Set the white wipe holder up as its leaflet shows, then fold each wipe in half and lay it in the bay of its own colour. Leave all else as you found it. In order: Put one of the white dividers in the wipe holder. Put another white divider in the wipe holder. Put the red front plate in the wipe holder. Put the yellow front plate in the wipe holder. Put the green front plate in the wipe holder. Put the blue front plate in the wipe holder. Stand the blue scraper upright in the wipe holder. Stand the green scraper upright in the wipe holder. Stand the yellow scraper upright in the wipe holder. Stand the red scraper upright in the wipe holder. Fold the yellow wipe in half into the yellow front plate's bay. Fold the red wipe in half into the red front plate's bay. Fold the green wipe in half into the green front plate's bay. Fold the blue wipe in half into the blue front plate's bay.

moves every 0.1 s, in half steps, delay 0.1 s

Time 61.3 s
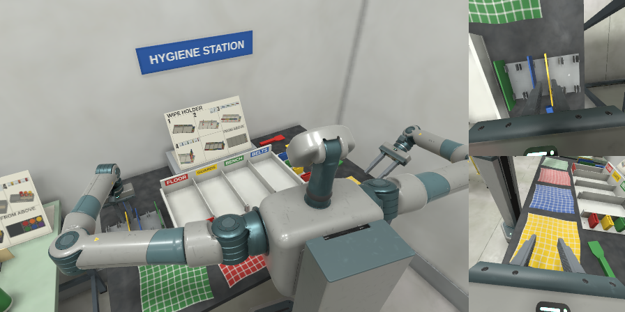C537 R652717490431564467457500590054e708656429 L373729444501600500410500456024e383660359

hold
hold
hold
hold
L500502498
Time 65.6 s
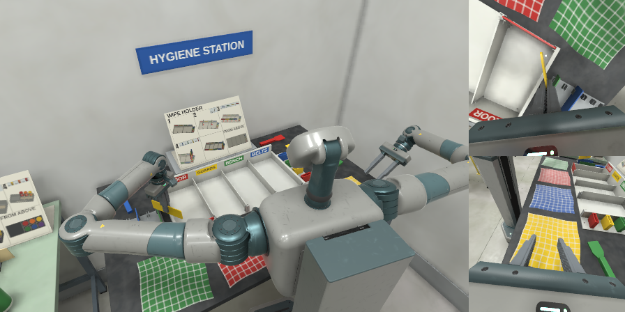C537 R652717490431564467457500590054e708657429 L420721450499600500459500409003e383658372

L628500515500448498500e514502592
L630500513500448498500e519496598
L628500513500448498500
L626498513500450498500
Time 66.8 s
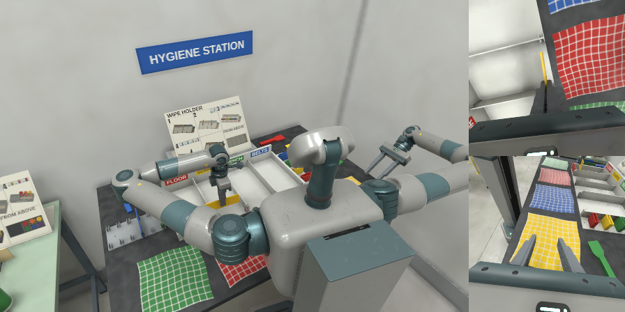C537 R652717490431564467457500590054e708657429 L479722458499600500539500408003e400659423

L536536501502492498500
L524534501
L514526500
L508516500
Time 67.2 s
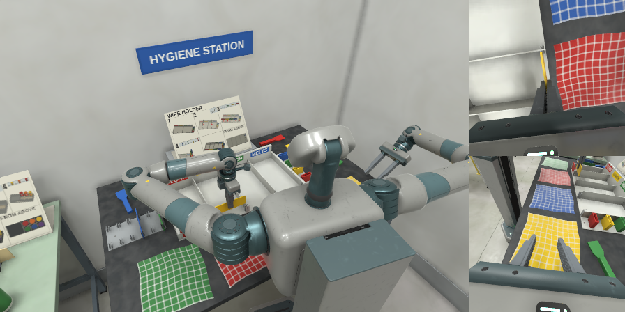C537 R652717490431564467457500590054e708657429 L486728459500600500544500410003e406662430

L504508500500500500500
hold
hold
hold
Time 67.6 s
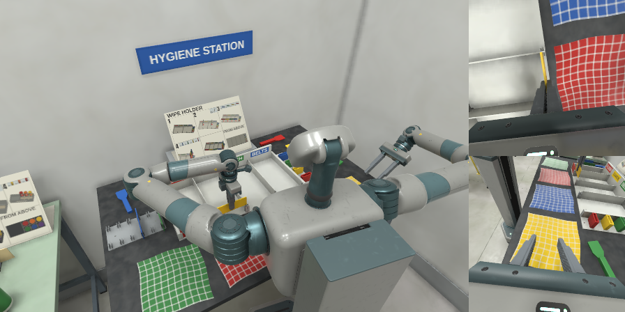C537 R652717490431564467457500590054e708657429 L487729459500600500544500410003e406664431

hold
hold
L498498496
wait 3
L498500498
L496504496
L496508496
L496512496
L498516496
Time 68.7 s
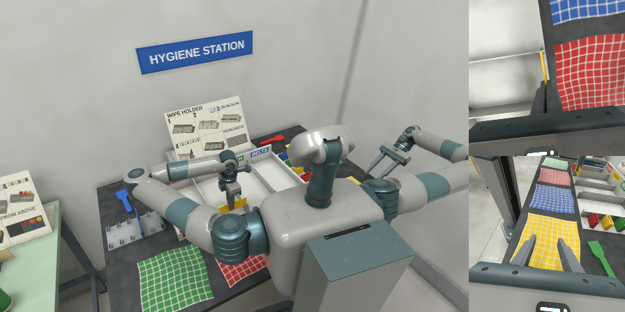C537 R652717490431564467457500590054e708657429 L486730459500600500544500410003e406664431

L498518498
L498520498
L498524498
L498530498
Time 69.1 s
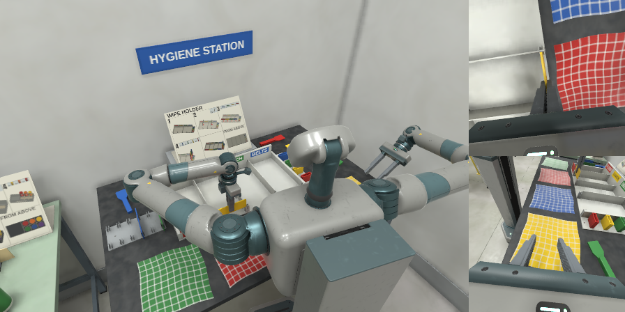C537 R652717490431564467457500590054e708657429 L486733459500600500544500410003e406666430

L498532498
L498532496
L498530496
L498526496
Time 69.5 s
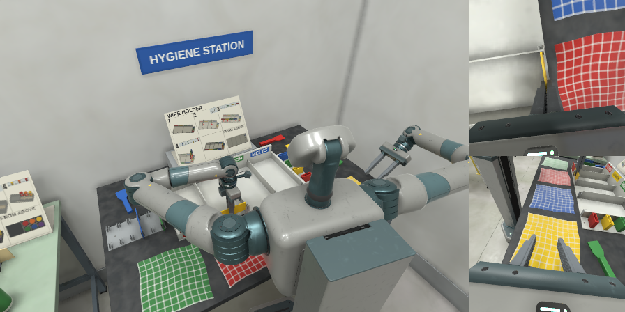C537 R652717490431564467457500590054e708657429 L486738459500600500544500410003e406670430

L498522496
L498516498
L498510498
L498510498
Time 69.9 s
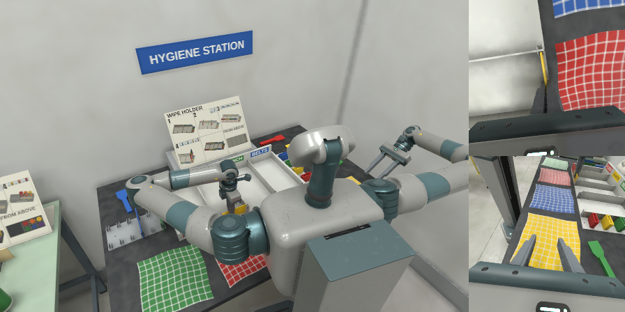C537 R652717490431564467457500590054e708657429 L486741459500600500544500410003e406672429

hold
hold
L498504498500500500521
L498500498
L498498498
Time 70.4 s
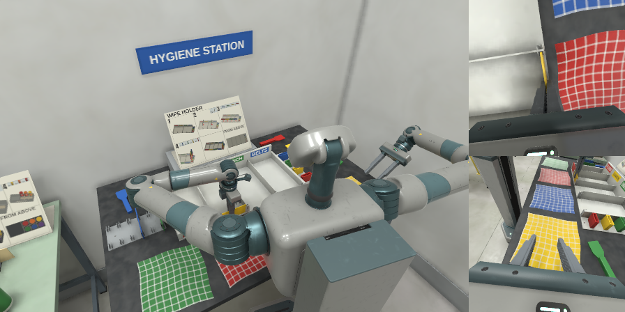C537 R652717490431564467457500590054e708657429 L486741459500600500544500410004e406672429

hold
hold
hold
hold
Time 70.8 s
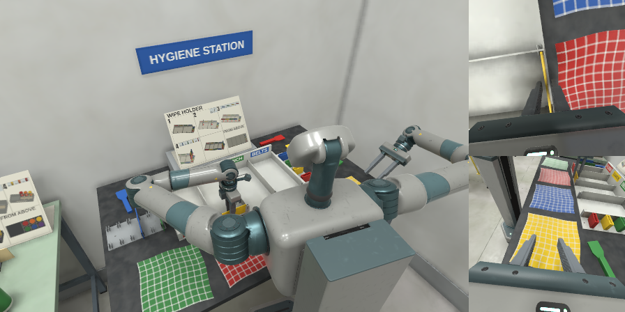C537 R652717490431564467457500590054e708657429 L486741459500600500544500410024e406672429

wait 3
L500494498
L500488498
L500472498
L496454498e498466504
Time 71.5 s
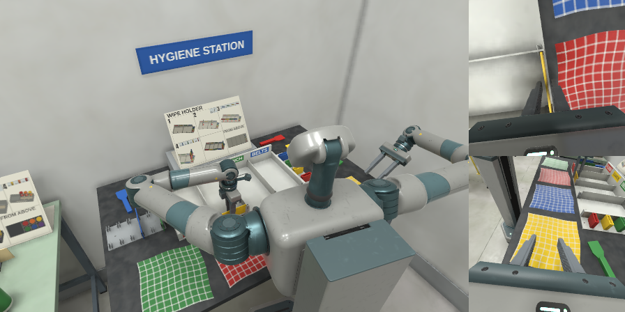C537 R652717490431564467457500590054e708657429 L486741459500600500544500410024e406672430

L488436498500504500500
L476428497500512500500
L454432497500524500500
L432442498500534500500
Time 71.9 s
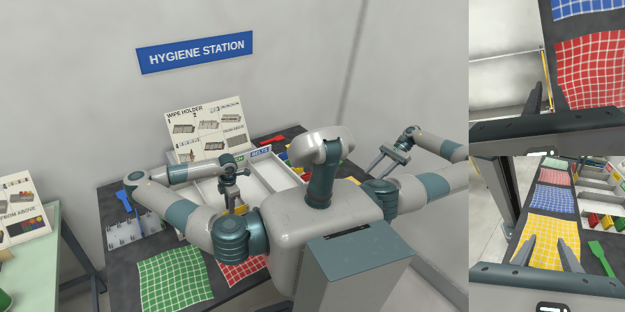C537 R652717490431564467457500590054e708657429 L485732459500600500542500409024e405666429

L418458496500542500500
L412472498500546500500
L410486496500550500500
L410494498500550500500
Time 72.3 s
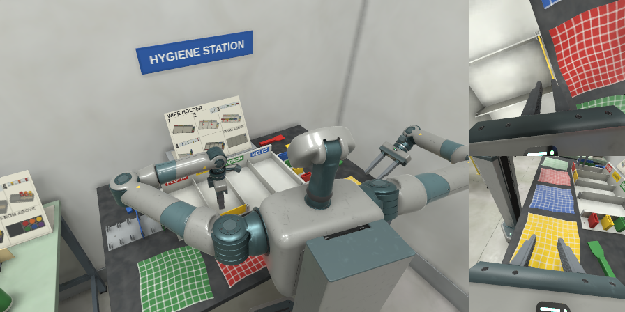C537 R652717490431564467457500590054e708657429 L473725459500600500523500403024e398661419

L408498498500552500500e462492423
Re498500504 L408500498500552500500
L408500498500552502500
L408500496500552502500
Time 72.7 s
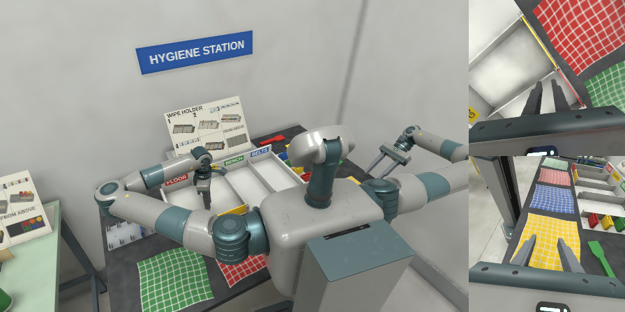C537 R652717490431564467457500590054e708656429 L459724459501600500495500400024e391660406

L408498498500552502500
L408498498500552500500
L408500498500552500500
L408500496500552500500
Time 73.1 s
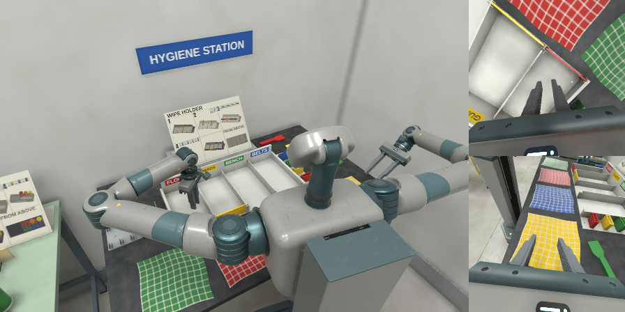C537 R652717490431564467457500590054e708657429 L445724459500600500466500406024e387660396

L410500496500552502500e487490450
L410498496500552502500e489492452
L410498498502552502500e491492456
L408498498502552500500
